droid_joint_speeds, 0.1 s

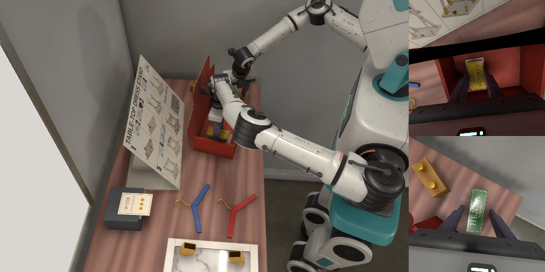R joints 96 32 -124 82 -95 64 104, 557 -267 22, 14 -19 -97, -78 -63 1, 75. L joints 91 -5 -116 54 107 -70 64, 532 -28 41, 0 0 -100, 14 -99 0, 42. Torso joints 397. Base. Camera 238 754 1066, 26 -57 -78, -91 -41 0

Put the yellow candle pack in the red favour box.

[-0.02, -0.01, -0.01, 0.00, -0.02, -0.02, 0.02, 0.42, -0.03, -0.03, 0.00, -0.06, -0.01, 0.00, -0.02, 0.72, 0.000, 0.000, 0.000, 0.00]
